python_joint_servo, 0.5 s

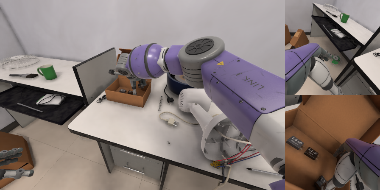R joints 135 24 -120 56 71 -73 85, 717 -280 49, -8 -10 -99, 67 -74 2, 55, tips 15 -1 124, 15 95 125, 6 43 75, -10 40 67. L joints 41 29 7 129 41 -77 65, 525 196 56, 28 -70 -65, -88 -46 12, 96, tips 15 12 123, 21 -106 124, 4 -106 125, -13 -107 122. Torso joints 249. Camera 210 -40 418, 73 -38 -58, -46 -89 0
right.servo_j([2.365, 0.414, -2.095, 0.980, 1.245, -1.282, 1.483])
right.gripper.move(0.055)
right.move_thumb(0.015, -0.001, 0.124)
right.move_index(0.015, 0.095, 0.125)
right.move_middle(0.006, 0.043, 0.075)
right.move_ring(-0.010, 0.040, 0.067)
left.servo_j([0.710, 0.498, 0.114, 2.253, 0.711, -1.337, 1.141])
left.gripper.move(0.096)
left.move_thumb(0.015, 0.012, 0.123)
left.move_index(0.021, -0.106, 0.124)
left.move_middle(0.004, -0.106, 0.125)
left.move_ring(-0.013, -0.107, 0.122)
torso.move(0.249)

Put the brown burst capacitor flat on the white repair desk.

right.servo_j([2.316, 0.314, -2.107, 0.823, 1.274, -1.379, 1.409])
